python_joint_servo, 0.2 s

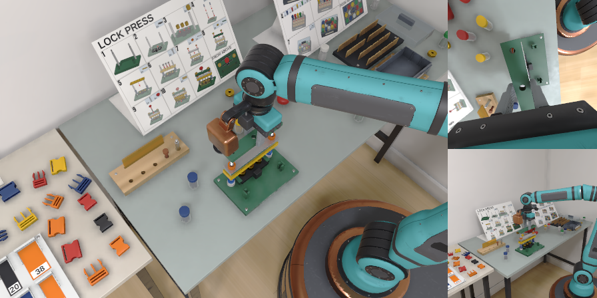R joints -3 -16 115 0 81 -66, 493 25 175, 0 0 -100, -94 35 0, 32. Camera 304 525 949, 26 -47 -84, -88 -48 0
arm.servo_j([-0.061, -0.272, 2.008, -0.004, 1.407, -1.147])
arm.gripper.move(0.032)

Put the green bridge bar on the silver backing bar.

arm.servo_j([-0.063, -0.271, 2.012, -0.004, 1.401, -1.145])
arm.gripper.move(0.000)
